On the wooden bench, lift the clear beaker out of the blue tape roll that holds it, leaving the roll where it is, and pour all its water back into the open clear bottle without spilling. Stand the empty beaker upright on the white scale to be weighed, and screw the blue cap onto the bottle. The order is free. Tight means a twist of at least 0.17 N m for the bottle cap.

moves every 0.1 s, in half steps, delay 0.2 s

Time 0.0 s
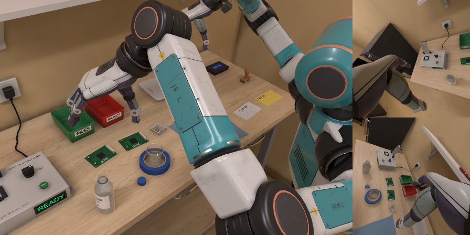C539 R518608477500600500400500505093t515490622i521603619m504605623r487605619l472601598e587604530 L475598373500600500600500495093t515510622i521397619m504395623r487394619l472398598e538591311

hold
R499508497497502501500t500504500i500497501m500496500r500496500l500498501 L500508500504498500500t500496500i500503501m500504500r500504500l500502501
R496524495493504503500t500505500i500496501m500495500r500495500l500497502 L499524502512498503500t500495501i500502501m500501500r500505500l500503502
R489552488486506503500i500496501m500495500r500495500 L495552504526494504500t500482502i500508502m500505501
R481580481478510505500t500504501m500499500l500498501 L492582505539490506500t500499500i500502501m500502500r500501500l500501500
R477598481471514508500t501516502i500493502m500496501 L490602508547490508500t500495500i500503501m500503500l500501500
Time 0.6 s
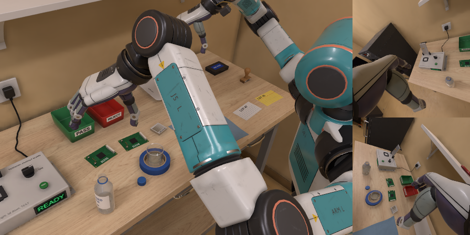C539 R517612476499600496400499507091t515494622i521600620m504601623r488601620l472599600e588606531 L475601374499600507600502496093t515506623i521399620m504397623r488399620l472401600e538593309

R476606478469516509500t500501500i500502500m500499500 L492610509553488510500t501484500i500508502m500506500e530594434
R477608476469516509500i500501500 L494612510556488509500t500501500i500501500m500500499e539590435
R477608476469516509500 L493614512556488509500t500509499i500496499m500498500l501501501
R476610478469516509500 L491616511553488510500
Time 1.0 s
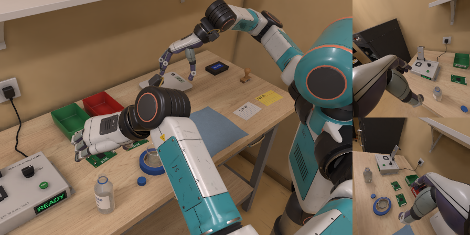C539 R512634470492597476402497518081t515502623i521598621m504598623r488599620l472598600e594615534 L472624377490590542599508507072t516492624i521406622m504403623r488399620l472402600e542612296

R474610477470516510500 L490616512553488510500m500499500
R477610476470516510500 L491614514553486510500l500499500
R476608478470516510500t500499500 L493612512553488510500
R478600479471514508500e483520497 L493608515551490509500e535608508
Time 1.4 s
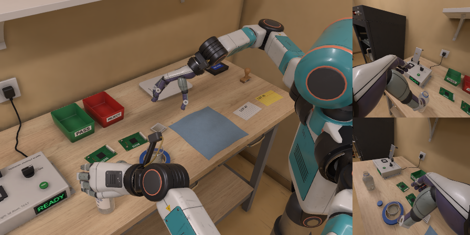C539 R506658464483588456405497531087t515497622i521598621m504599623r488599620l472598600e598622535 L469649381479566572598509520089t515504623i521401620m504400623r488399620l473403601e551632286

R480590480474512507500e475520494 L493602515547490508500e534618524
R483580482479512508500 L493596515545490507500e543638544
R488562485482508505500 L493596515545488507500e559658568
R492540490488506504500 L491596514544488509500
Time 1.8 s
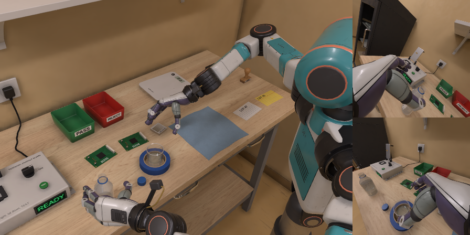C539 R501679459473576441408499540088t515496622i521598621m504599623r488599620l472598600e595627534 L468671385470534589595506530089t515504622i521401620m504400623r488399620l472402600e559656288

R496522495494504501500 L493580507536490506500
L495556504524490503500
R500500500 L496528502513494501500
L499512502
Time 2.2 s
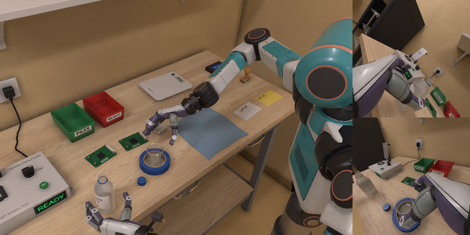C539 R499687457469571436410500544088t515496622i521598621m504599623r488599620l472598600e592632533 L466688387463505593593501537089t515504622i521401620m504400623r488399620l472402600e572687304

hold
hold
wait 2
L500496500
R500498500
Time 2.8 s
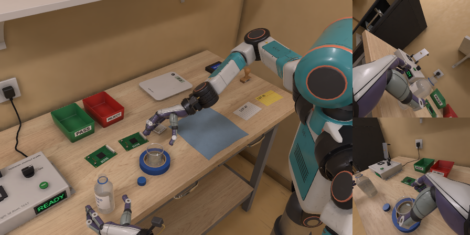C539 R499687457469571437410500544088t515496622i521598621m504599623r488599620l472598600e591632533 L466691388461502592592500539089t515504622i521401620m504400623r488399620l472402600e576693311

hold
hold
R499508494i500499500m500499500l500503499 L495500511t500501499i500501500m500501500l500501500
R495518490t500503500i500496501m500496500r500496500l500501500 L491502525t500497499i500504501m500505500r500504500l500503502
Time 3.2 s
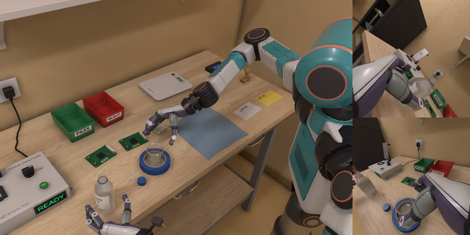C539 R499687457469571437410500544088t515496622i521598621m504599623r488599620l472598600e591632533 L466690388461502592592500539089t515504622i521401620m504400623r488399620l472402600e575693310

R492532483t500504500i500497501m500495500l500499501 L483506541t500496500i500503501m500505500l500502501
R489542479499502502500i500499500m500495500r500496500 L476510556500498500500t500495500i500501500m500505500r500504500l499500500
R491544480t500504500i500498501m500495500r500496500l500497502 L474510564t500495500i500502500m500505500r500504500l500501501
R492538486t500504500i500496501m500495500r500496500l500496502 L475510562t500496500i500504501m500505500r500504500l500503502
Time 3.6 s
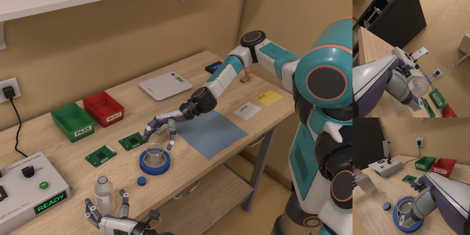C539 R498692454469571436410500544081t515499622i521595621m504595623r488596620l472598600e588634532 L463691395461502592592500539083t515502622i521404621m504404623r488403620l472404601e573694315

R496526491i500495501m500495500r500496500 L479508555t500496500i500502501m500505500r500504500l500504502
R499518494t500503500i500495501m500495500r500496500l501496502 L484506544t500496500i500502501m500505500r500504500l500504502
R499508497t500503500i500496501m500495500r500496500l501496502 L488504530i500503501m500505500r500504500l500504502
Rt500503500i500495501m500495500r500496500l500496502 L493502519t499497500i500505501m500505500r500504500l500504501
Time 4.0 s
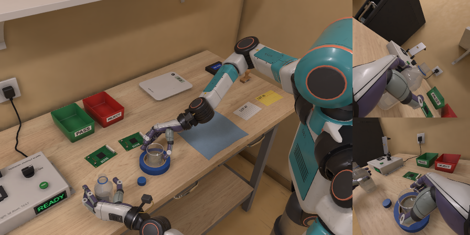C539 R496700451468570436410500544072t515503622i521591622m504589623r488591620l472594602e583639530 L457694408461501592592500539073t516496622i521406622m504410623r488407620l472407603e568697329

Rt500503500i500495500m500495500r500496500l500496501 L497500508t499497500i500505501m500505500r500504500l500504501
Rt500503500m500495500r500496500l500496501 Lt500497500i500505500m500505500r500504500
Rt500503500i500498500m500495500r500496500 Lt500497500i500505500m500505500r500504500l500499500
Rt500504500i500496500m500495500r500496500l500501500 L500500500t500497500i500504500m500505500r500504500
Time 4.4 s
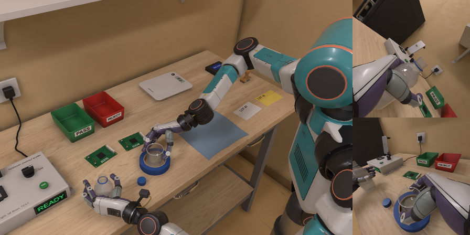C539 R496701451468570436410500544062t515507622i521585623m504582623r488586620l472588604e583640529 L456694411461502592592500539063t515492622i521412623m504417623r488413620l472413605e566698334

Rt500504500i500495500m500495500r500496500 Lt500497500i500506500m500505500r500504500l500499500
Rt500500499m500500499r500495500l500501500 Lt500497500i500506500m500505500r500505500l501503501
R501500498i500496500r500495500l500497501 Lt500497500i500505500m500505500r500505500l500501500
Ri500495500r500495500l500496501 Lt500497500i500506500m500505500r500505500l500499500
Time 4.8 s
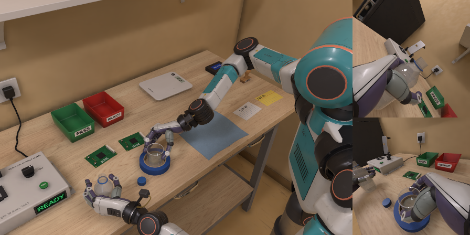C539 R496701451468570436410500544055t515509622i521580623m504579623r488581620l472588604e583640529 L456694411461502592592500539053t515488622i521419623m504423623r488418620l472411604e566698334

Rt500506500i500498500m500498500r500496500l500495502 Lt500497500i500505500m500505500r500505500
Rt501519499i500493500m500495500l500493502 Lt500496500i500505500m500505500r500505500l500497499
Rt502529495i499487499m500492499l500492502 Lt500496500i500505500m500505500r500505500
Rt502531493i499483498m500491498 Lt500496500i500504500m500505500r500506500
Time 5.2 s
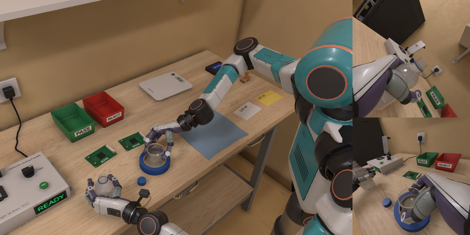C539 R496701451468570436410500544054t515510622i521579623m504579622r488575620l472583606e583640529 L456694411461502592592500539042t515485622i521425623m504429623r488424620l472411604e566698334

Rt502531492i499481497m500489498r500494499l501496501 Lt500497500i500505500m500505500r500506500
Ri500481497l501497500 Lt500496500i500505500m500505500r500506500
Lt499500500i500499500m500505500r500506500
Lt500501500m500505500r500506500
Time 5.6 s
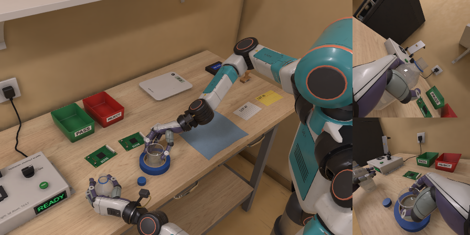C539 R496701451468570436410500544051t516512623i520578623m504578623r487574620l472576608e583640529 L456694411461502592592500539033t515481622i521431623m504436623r488431620l472410604e566698334

Rt500532491 Lm500505500r500506500
Lm500505500r500506500
Lm500505500r500506500
Lm500505500r500506500
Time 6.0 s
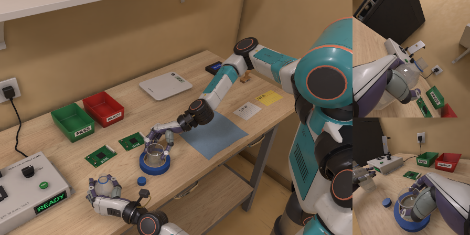C539 R496701451468570436410500544051t516512623i521578623m504578623r487573620l473574607e583640529 L456694411461502592592500539031t515482622i521429623m504442623r488439620l472410604e566698334

Lt500493499i500503500m500501499r500501499
Rt499531491 Lt501481496i500509499m500502498l500501500
Lt502471491i500514497m500505497
Lt502474491i499515496m500506497r500505498
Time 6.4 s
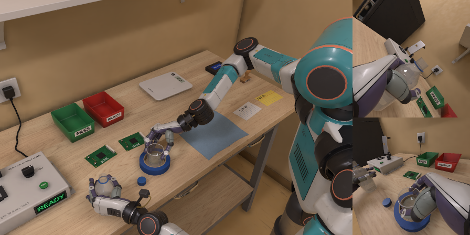C539 R496701451468570436410500544051t516512623i521578623m504578623r487573620l473574607e583640529 L456694411461502592592500539025t515479622i521431623m504447622r488443620l472410604e566698334

Lt502481494r501506498l500497499
Lr501507498l500496499
Li500509498r501505498l500496499
Rt498531491 Ll500499500
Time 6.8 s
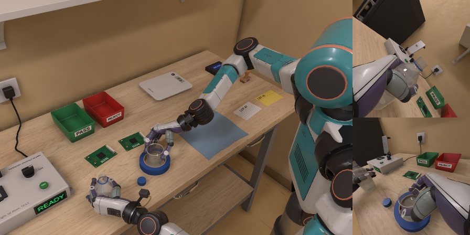C539 R496701451468570436410500544051t516512623i521578623m504578623r487573620l473574607e583640529 L456694411461502592592500539011t516470619i520438621m504450620r488444618l472409603e566698334

hold
hold
R502490501 Lt501482494i500508498r500502499l500501501
R500480500
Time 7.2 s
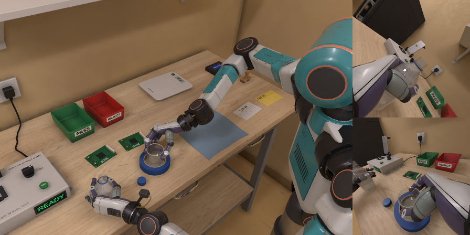C539 R496701451468570436410500544051t516512623i521578623m504578623r487574620l473574607e583640529 L456694411461502592592500539011t516470619i521437621m504451620r488445618l472407603e566698334

R499464497
R498450496502498501500 Lm500503498l500501501
R493438493503496502500e497466505
R485430486505494503500e487470499
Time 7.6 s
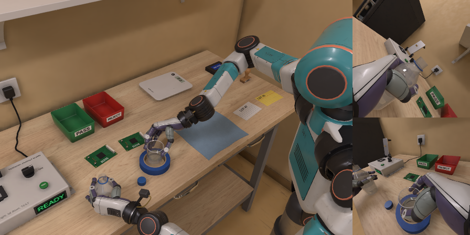C539 R496695451468570436410500544051t514512623i521578623m504578623r487574620l473574607e583638530 L456694411461502592592500539010t516470619i521438621m504451620r488445618l472408603e566698334

R476426478508490505500e481472497 Lt501483495l500502501
R472428473510486506500
R467432470511486509500
R465438466512484510500
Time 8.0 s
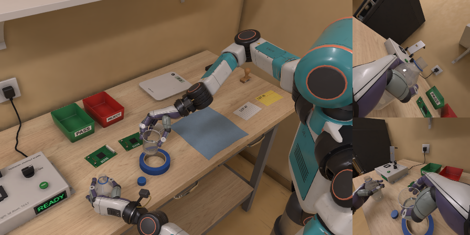C539 R492680447470573438408495539051t514512623i521578623m504578623r487574620l473574607e581632530 L456694411461501592592500539010t516470619i521438621m504451619r488445618l472410604e566698334

R458452462516482512500 Ll501502500
R451466457518480513500
R447478453518478513500 Ll500499500
R447486450519478514500e439484462 Lt500483495l500495499
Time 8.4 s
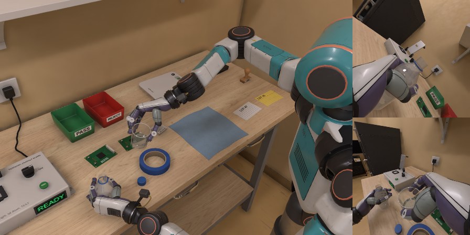C539 R483668439472577443405483525051t514512623i521578623m504578623r487574620l473574607e572627526 L456694411461502592592500539010t516470619i521438621m504451619r488445618l472412604e566698334

R447494450519476514500e440484457
R447500450519476514500e444484458 Ll500499500
R447504450519478514500
R444504450521478516500
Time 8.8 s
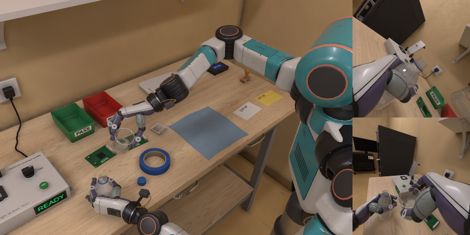C539 R471666429473582449404471504051t514512623i521578623m504578623r487574620l473574607e559624518 L456694411461502592592500539010t515470619i521438621m504451619r488445618l472408603e566697334

R447508450521476516500
R448510451518478516500 Lm501503498l500501501
R451510455516480515500
R456510461516482512500
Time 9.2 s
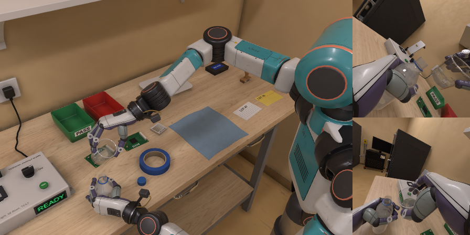C539 R459668418472586457409462482051t514512623i521578623m504578623r487574620l473574607e547621507 L456694411461502592592500539010t515470619i521438621m504451619r488445618l472409604e566698334

R469506471512486507500
R483504482507492504500 Lm500502499l500502501
R493502493502496504500
hold
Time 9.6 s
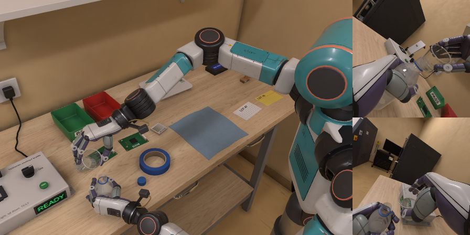C539 R450670410471588463416458467051t514512623i521578623m504578623r487574620l473574607e539618495 L456694411461502592592500539010t515470619i521438621m505452619r488445618l472410604e566698334

hold
hold
hold
hold
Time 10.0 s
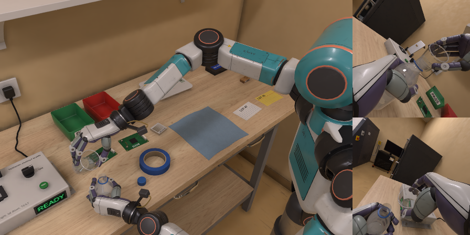C539 R449671409470588463417457465051t514512623i521578623m504578623r487574620l473574607e538618494 L456694411461502592592500539010t515470619i521438621m505451619r488445618l472411604e566698334

R505500496506502509500
R510502492512502515500
R513504491513500517500e505526508
R513502491512500519500e502524504
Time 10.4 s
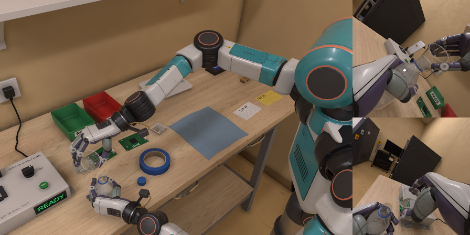C539 R450671409466588466418455465051t514512623i521578623m504578623r487574620l473574607e538620495 L456694411461502592592500539010t515470619i521438621m505451619r488445618l472411604e566698334

R513504491511500516500e504526505 Lt501484496m500503499l501500500
R513504491509500515500e504522505
R511502493509500513500e502522501
R511502493507500511500e502518501
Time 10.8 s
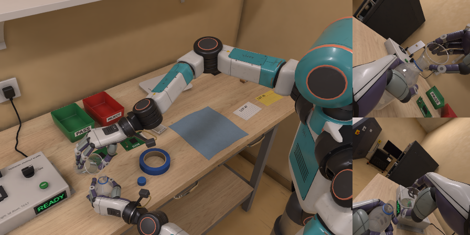C539 R452672408455585474424448460051t514512623i521578623m504578623r487574620l473574607e539626496 L456694411461502592592500539011t515471619i521438621m504451619r488445618l472411604e566697334

R508500495505500510500t501531491m501488497e502512501
R508502495505500508500
Lr500501500l500499500
R503498499501498503500
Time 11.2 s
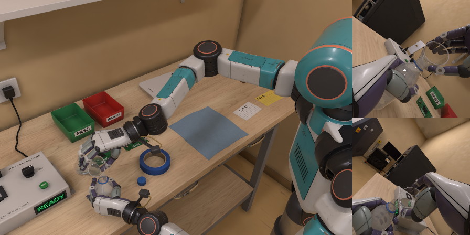C539 R454672406448582478429444458051t515512623i521578623m504578623r487574620l473574607e539630496 L456694411461502592592500539011t515471619i521438621m504451619r488445618l472411604e566697334

R501498498502498504500 Lt502482495l500501500
hold
R503498499502500501500
R503498499502500501500 Lt501483495r500503499l500497499
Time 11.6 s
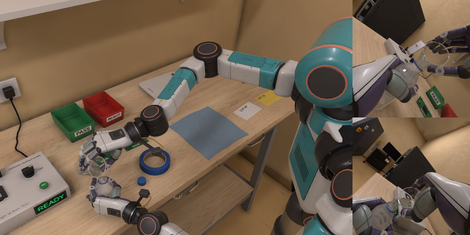C539 R454672406446581479431443456051t515512623i521578623m504578623r487574620l473574607e539631496 L456694411461502592592500539011t515471619i521438621m504451619r488444618l472412604e566698334

R502498501502500504500
Li500507499l500496499
R501500498501502503500
R501500498502502504500
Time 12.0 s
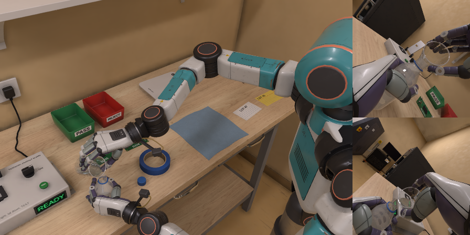C539 R454672406444581480432442456051t515512623i521578623m504578623r487574620l473574607e539631496 L456694411461502592592500539011t516471619i521438621m504451619r488444618l472409604e566697334

hold
R502498501502500501500 Lt501483496i499510497l500501500
R502498501503500502500
R503498499502500504500
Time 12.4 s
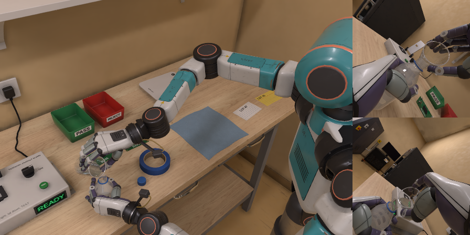C539 R454672406443580481432441456051t515512623i521578623m504578623r487574620l473574607e539632496 L456694411461502592592500539012t515471619i521436622m504451619r488445618l472407603e566697334

R501498498 Li500506499l500496499
R500498500501500503500
R500498500502500504500
hold
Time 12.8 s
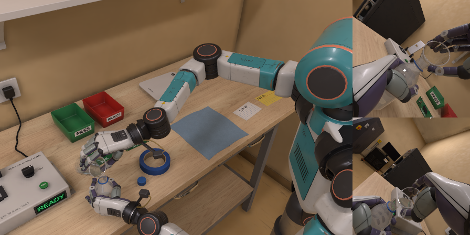C539 R454672406441579482434440455051t515512623i521578623m504578623r487574620l473574607e539632496 L456694411461502592592500539011t515471620i521438621m504451619r488445618l472406602e566697334

R503498499502500504500 Li499508498l500501500
hold
hold
R501498498502500501500 Ll500496498
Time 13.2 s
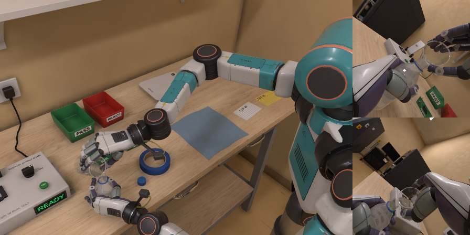C539 R455672406439578484435440454051t515512623i521578623m504578623r487574620l473574607e539633496 L456694411461502592592500539012t515471620i521438621m504451619r488445618l472405602e566697334

R501498498502500504500
R503498499502498504500 Lt503477492i500510498m500503500r500500501l500495498
R503498499502500504500
R503498499502500504500
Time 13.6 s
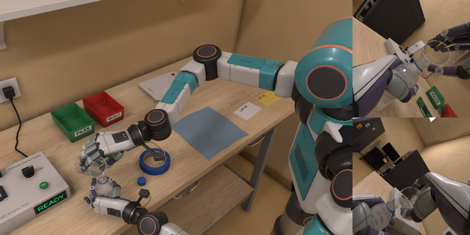C539 R455672406438577484436439453051t515512623i521578623m504578623r487574620l473574607e539633496 L456694411461502592592500539011t515471619i521438621m504451620r488445618l472402600e566697334

Lm501504498r500503499
R502498501501500503500
R502498501502500504500 Li499512497l500501501
R501498498502500504500
